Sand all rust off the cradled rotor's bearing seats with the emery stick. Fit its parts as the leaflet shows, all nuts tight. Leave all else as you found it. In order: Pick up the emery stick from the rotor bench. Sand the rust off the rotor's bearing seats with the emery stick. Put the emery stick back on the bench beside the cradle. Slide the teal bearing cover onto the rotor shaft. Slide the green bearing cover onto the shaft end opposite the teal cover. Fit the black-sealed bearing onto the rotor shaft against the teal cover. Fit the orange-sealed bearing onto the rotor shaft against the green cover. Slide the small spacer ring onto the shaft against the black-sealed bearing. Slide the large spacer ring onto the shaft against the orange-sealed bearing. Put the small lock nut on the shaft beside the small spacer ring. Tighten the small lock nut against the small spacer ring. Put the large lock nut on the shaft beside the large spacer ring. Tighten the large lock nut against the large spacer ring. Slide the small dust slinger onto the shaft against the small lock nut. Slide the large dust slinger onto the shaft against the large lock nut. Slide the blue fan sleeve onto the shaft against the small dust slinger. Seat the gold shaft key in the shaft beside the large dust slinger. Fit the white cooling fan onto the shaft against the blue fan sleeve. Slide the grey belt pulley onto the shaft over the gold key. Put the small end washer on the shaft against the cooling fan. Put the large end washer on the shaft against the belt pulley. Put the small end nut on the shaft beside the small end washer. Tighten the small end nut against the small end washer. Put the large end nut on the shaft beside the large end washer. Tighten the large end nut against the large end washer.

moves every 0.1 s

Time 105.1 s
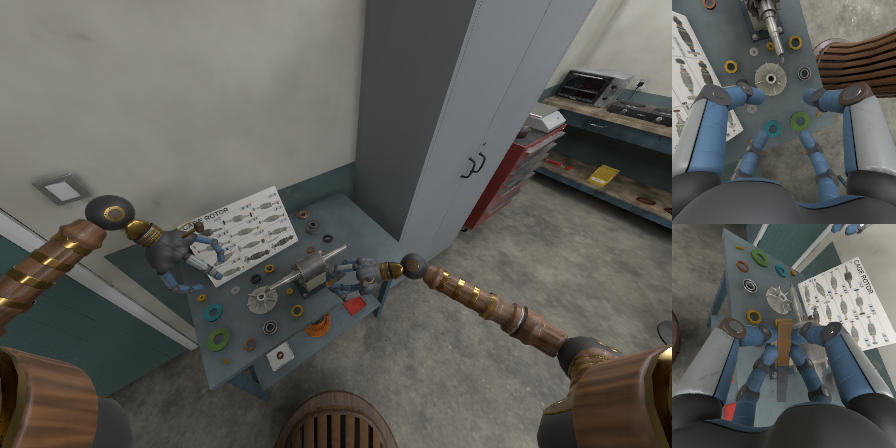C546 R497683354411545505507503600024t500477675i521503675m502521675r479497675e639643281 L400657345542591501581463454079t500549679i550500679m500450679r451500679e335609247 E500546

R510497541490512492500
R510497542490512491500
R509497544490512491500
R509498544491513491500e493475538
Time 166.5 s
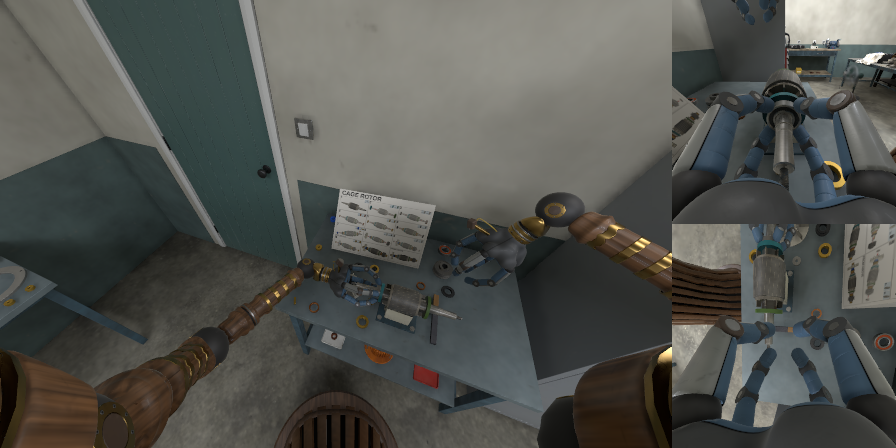C546 R600657349458591499581538545041t500469679i531500679m500530679r470500679e670592253 L536699353594500467477429433045t500532678i532500678m500468678r468500678e414668293 E500546

R506513519504488497500 L500499498t500501500i501500500m500499500r499500500
R509516523504485496500 L499499498t500501500i501500500r499500500
R510517525504484495500 L497499499t500502500i502500500m500499500r499500500
R509517525505484495500e494501531 L492499501t500502500i502500500m500498500r498500500e496496505
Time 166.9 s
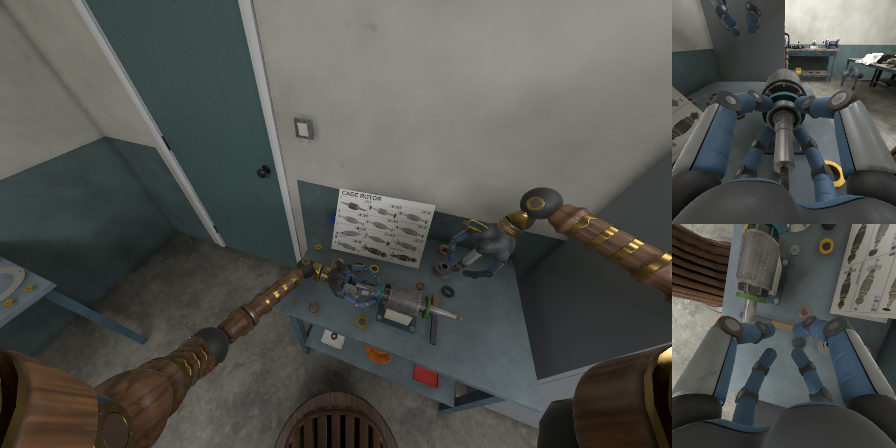C546 R604665360464593495570531564041t500469679i531500679m500530679r470500679e668594264 L535699352594500467477429434050t500535679i535500678m499465678r466500678e413668292 E500546

R509518525505483496500e493501531 L480499506t500505500i505500500m500495500r495500500
R509518524505483496500e492504529 L470499510t500505500m500494500r494500500
R508519524505484496500e491504529 L466499511i504500500
R509519524505484496500 L467499510t500502500
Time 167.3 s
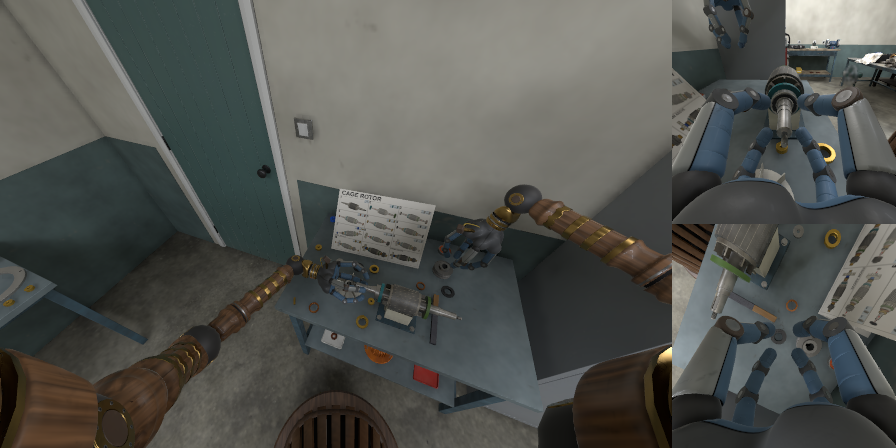C546 R608674371469595493552523582041t500469679i531500679m500530679r470500679e665595276 L523699357594500467477429433060t500540679i539500678m499460678r460500678e409666293 E500546

R510520524505483496500 L467499510
R510520524505483496500 L467499510t500498500i498500500m501501500r502500500
R509520524506484496500 L463494507501500503500t500496500i496500500m501503500r504500500e481492502
R509519524506484497500 L459489502502500507500t500496500e472493493
